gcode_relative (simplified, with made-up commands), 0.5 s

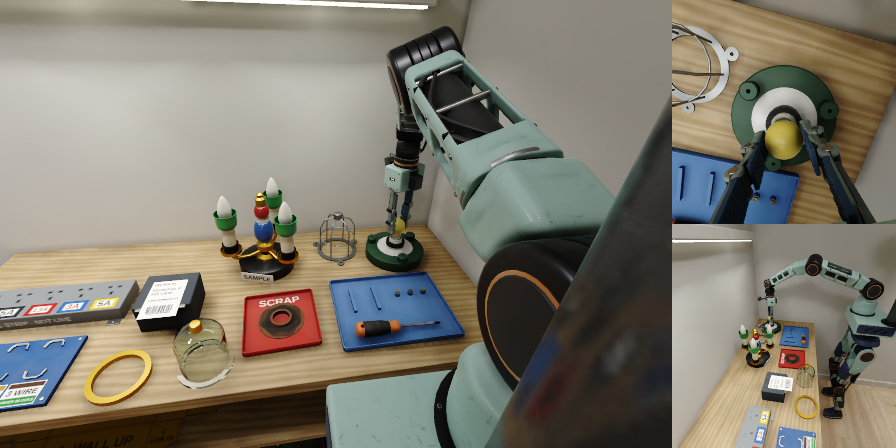R 675 -114 111, 0 0 -100, 50 -87 0, 42. Base. Camera -87 187 580, 85 -13 -51, -14 -99 2

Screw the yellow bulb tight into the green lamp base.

G91 G1 X-0.7 Y-0.8 Z-0.6 A0.1 B-0.1 C-59.6 S38.9
